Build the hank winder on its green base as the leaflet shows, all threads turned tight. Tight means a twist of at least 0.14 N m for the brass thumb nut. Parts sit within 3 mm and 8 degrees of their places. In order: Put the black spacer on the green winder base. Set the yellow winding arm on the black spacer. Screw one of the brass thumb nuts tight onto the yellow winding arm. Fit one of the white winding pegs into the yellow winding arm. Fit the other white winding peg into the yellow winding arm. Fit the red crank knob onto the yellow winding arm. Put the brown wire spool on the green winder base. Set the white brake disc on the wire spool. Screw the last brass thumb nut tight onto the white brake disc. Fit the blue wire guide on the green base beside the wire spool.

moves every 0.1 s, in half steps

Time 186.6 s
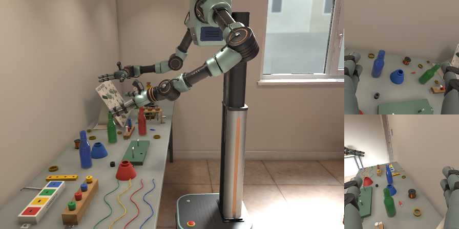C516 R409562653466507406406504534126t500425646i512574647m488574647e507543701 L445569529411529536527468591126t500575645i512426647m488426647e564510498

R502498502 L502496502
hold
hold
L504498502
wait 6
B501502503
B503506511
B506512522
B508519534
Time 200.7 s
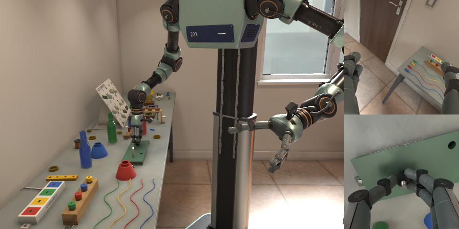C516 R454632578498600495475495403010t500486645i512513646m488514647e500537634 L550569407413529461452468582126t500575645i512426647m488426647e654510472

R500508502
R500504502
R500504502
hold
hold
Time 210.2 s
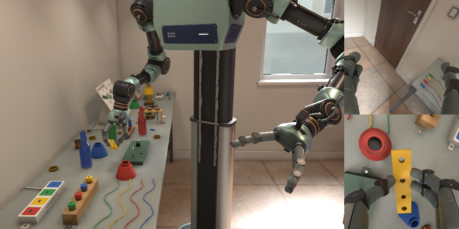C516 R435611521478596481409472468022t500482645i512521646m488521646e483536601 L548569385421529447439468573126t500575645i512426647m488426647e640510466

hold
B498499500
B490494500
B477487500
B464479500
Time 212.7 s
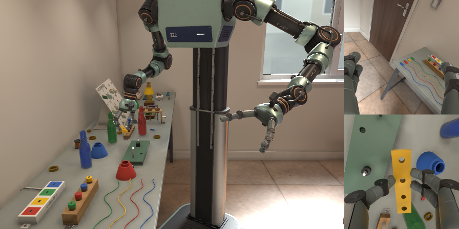C516 R438611571478596481409473469022t500482645i512521646m488521646e487536651 L551569434420529447440468573126t500575645i512426647m488426647e643510515

R541514514507526480500
R551516516511536474500
R555524516515542473500
R549530514517538475500
R532532511513528483500
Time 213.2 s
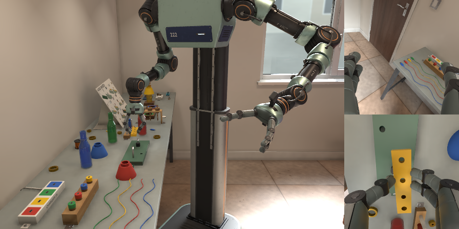C516 R451617575494600495400494496022t500482645i512521646m488521646e494540643 L551569435420529447440468573126t500575645i512426647m488426647e643510515

R514526505508516492500
R504516504502506496500
hold
hold
hold
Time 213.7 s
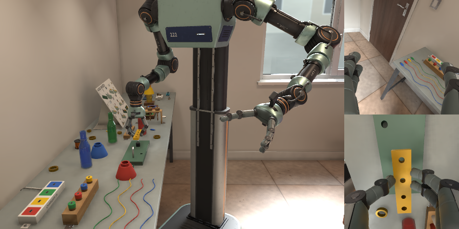C516 R454622576500600500400500505022t500482645i512521646m488521646e495541641 L551569435420529447440468573126t500575645i512426647m488426647e643510515

hold
R500502502
R500506504
R500508504500500502500t500520492i500482494
R500506504
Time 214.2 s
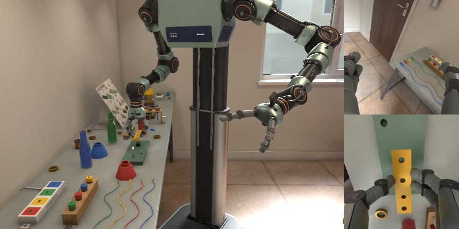C516 R455623576499600500400499505022t500482645i512521646m488521646e495541641 L551569435420529447440468573126t500575645i512426647m488426647e643510515

R500506502
R498506502
R498506502
R498506502
R500506502
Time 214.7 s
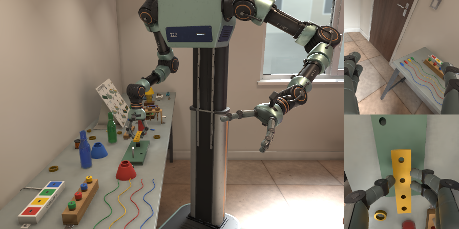C516 R454625577499600500400499505022t500482645i512521646m488521646e495541641 L551569435420529447440468573126t500575645i512426647m488426647e643510515

R500504500
R500506500
R498510500
R498510502
R498510502
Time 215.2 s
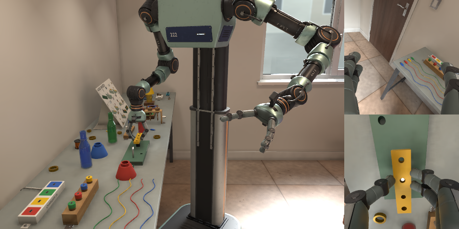C516 R455627577499600500400499505022t500482645i512521646m488521646e495541640 L551569435420529447440468573126t500575645i512426647m488426647e643510515

R500510502
R500510502
R500510502
R498510500
R498506500
